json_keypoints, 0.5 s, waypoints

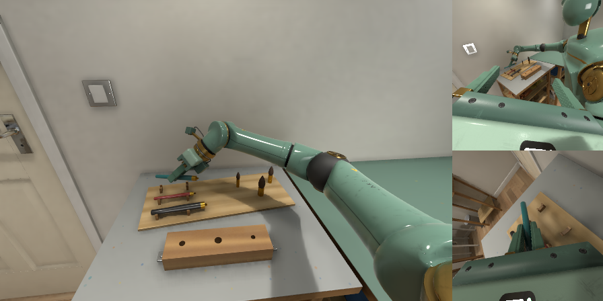R 689 -223 912, 38 64 -67, 53 -74 -41, 14. L 320 336 1166, 24 -97 -9, -92 -19 -35, 110. Base. Head -38 27. Camera 206 -56 1255, 70 -55 -46, -61 -79 0
{"right": {"points": [643.4, -300.3, 991.5, 680.0, -210.6, 918.7, 698.4, -236.0, 904.7]}, "left": {"points": [291.9, 452.3, 1175.9, 261.0, 323.6, 1142.7, 380.0, 348.9, 1188.3]}, "base": [0.0, 0.0, 0.000], "head": [-0.662, 0.472]}

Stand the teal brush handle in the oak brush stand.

{"right": {"points": [581.6, -274.5, 1017.3, 626.5, -193.2, 940.7, 621.5, -206.3, 926.4]}, "base": [-0.1, 0.0, 0.000], "head": [-0.660, 0.472]}
